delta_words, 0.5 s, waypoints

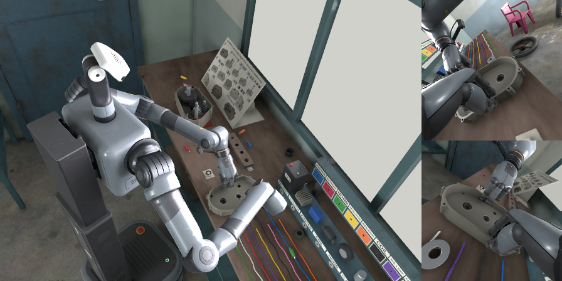R 232 1272 776, -2 100 3, -27 -3 96, 0, tips 17 40 123, 24 55 125, 6 55 124, -13 42 57. L 121 1272 883, 2 100 -4, -48 4 87, 0, tips 17 -38 123, 24 -53 126, 6 -54 124, -13 -41 57. Base. Camera 1303, 4 75 66, 100 -5 0

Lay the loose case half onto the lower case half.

R left 6 up 37 away 18 tipaway 0t505529486i499482492m500488493r500502499 L left 5 up 36 away 19 tipaway 0t504471486i498519492m500513493r500498499 B500500500
